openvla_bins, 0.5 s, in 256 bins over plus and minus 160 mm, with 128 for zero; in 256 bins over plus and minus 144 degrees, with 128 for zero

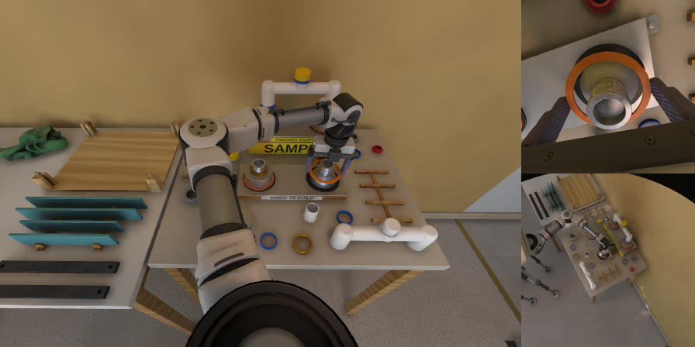R 213 -14 731, -1 66 75, 100 7 -5, 105. Base. Camera 1415, 0 -66 -75

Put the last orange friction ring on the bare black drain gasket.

128 136 137 128 128 128 234 128 128 128
